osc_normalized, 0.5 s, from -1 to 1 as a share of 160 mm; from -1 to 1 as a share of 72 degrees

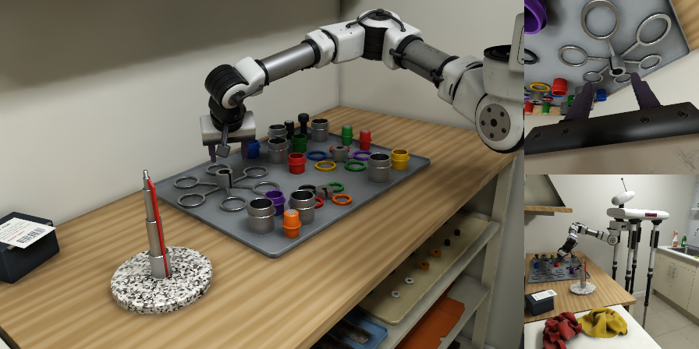R 786 156 123, 43 -34 -83, 62 79 0, 58. Base. Camera 9 853 541, 63 -65 -41, -73 -68 -5

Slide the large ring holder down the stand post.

[0.369, -0.228, -0.156, -0.042, -0.041, -0.071, -0.06, 0.000, 0.000, 0.000]
